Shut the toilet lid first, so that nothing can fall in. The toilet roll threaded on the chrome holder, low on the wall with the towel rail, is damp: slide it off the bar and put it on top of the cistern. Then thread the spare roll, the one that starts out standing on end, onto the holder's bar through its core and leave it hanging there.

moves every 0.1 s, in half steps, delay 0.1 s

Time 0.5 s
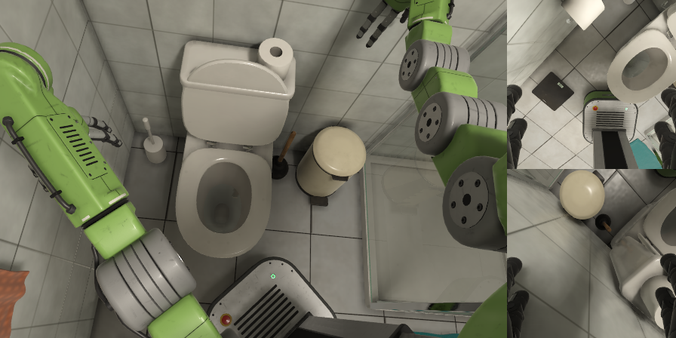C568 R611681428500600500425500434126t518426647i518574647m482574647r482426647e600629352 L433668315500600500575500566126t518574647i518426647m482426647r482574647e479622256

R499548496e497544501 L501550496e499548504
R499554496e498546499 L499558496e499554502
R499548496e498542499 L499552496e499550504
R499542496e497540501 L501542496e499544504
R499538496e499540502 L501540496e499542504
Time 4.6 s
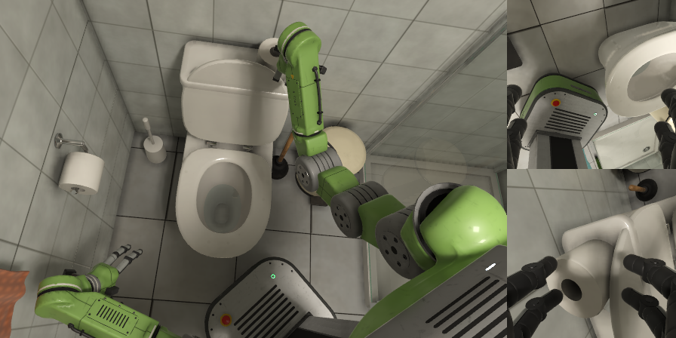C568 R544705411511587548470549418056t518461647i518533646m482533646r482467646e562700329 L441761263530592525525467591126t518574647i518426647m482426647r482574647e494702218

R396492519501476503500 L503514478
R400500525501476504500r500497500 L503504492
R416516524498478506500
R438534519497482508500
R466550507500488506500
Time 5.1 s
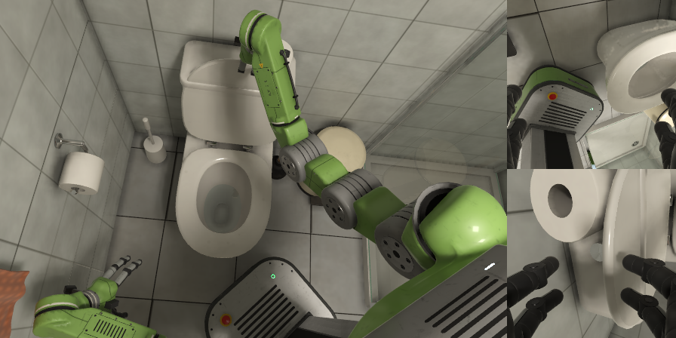C568 R520705416501588548485548413059t518462647i518537647m482537647r482462647e553693332 L442764259532591526521466592126t518574647i518426647m482426647r482574647e494702217

R490562499
R501566492
R503564486 L501500498
R502550465
R499530441504498501500
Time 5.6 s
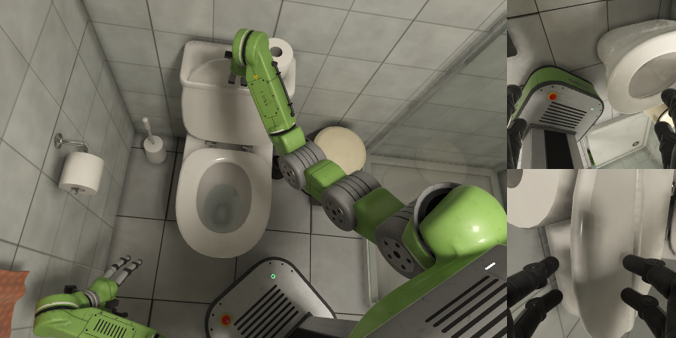C568 R515721416496588548488547412060t518462647i518538647m482538647r482462647e555699328 L442764259532591526521466592126t518574647i518426647m482426647r482574647e494702217

R496512418508498503500
R496504406508498503500
R496502401508498503500
R495506403506498500500
R494510405506498500500
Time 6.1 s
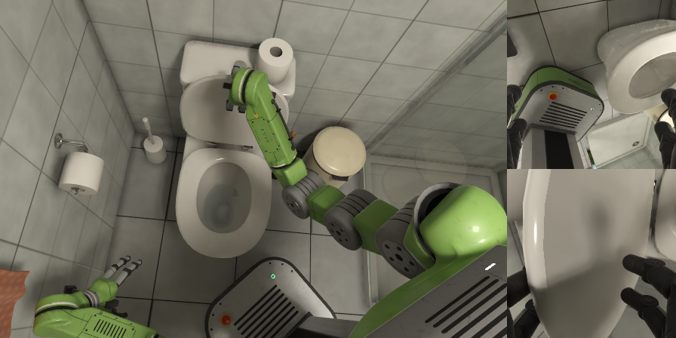C568 R514725395493585553489552415060t518462647i518538647m482538647r482462647e559712312 L442764259532591526521466592126t518574647i518426647m482426647r482574647e494702217

R494516405506498500500
R494520405506498502500
R494526405506498502500
R496530406506498500500
R496534408504496499500
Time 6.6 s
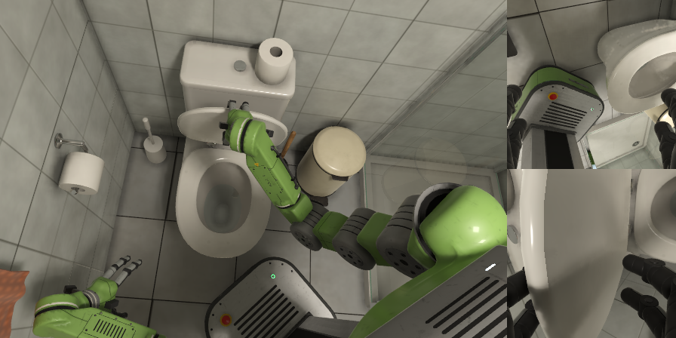C568 R512729371491581558490558419060t518461647i518538647m482538647r482462647e567722294 L442764259532591526521466592126t518574647i518426647m482426647r482574647e494702217

R495540410504496499500
R496546412506496500500
R496550414506496500500t500503500r500502500
R496554418506496500500
R496558420506496500500t500503499
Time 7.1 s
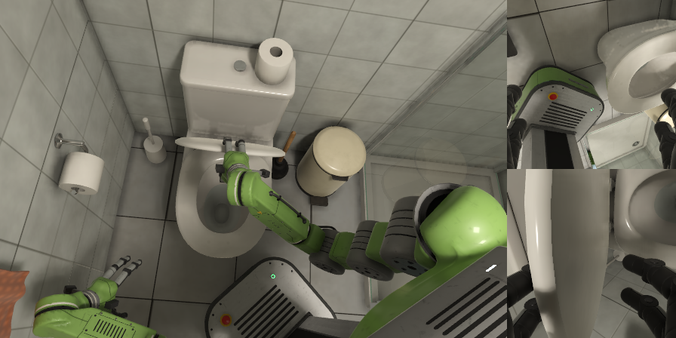C568 R510741345489576564493563423061t518461647i518538647m482538647r482461647e582727278 L442764259532591526521466592126t518574647i518426647m482426647r482574647e494702217

R497560423506496500500
R497560427504496499500
R497558435504496499500t500502500
R499548449504496499500
R500534462t500500501r500499500
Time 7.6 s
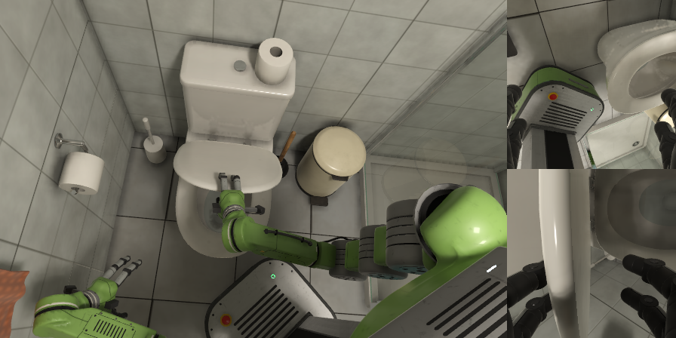C568 R509754327488572568496568427059t518463646i518538647m482538647r482462647e590727275 L442764259532591526521466592126t518574647i518426647m482426647r482574647e494702217

R500518481
R500506494t500498500
R503500499500500500500
R502496501
hold
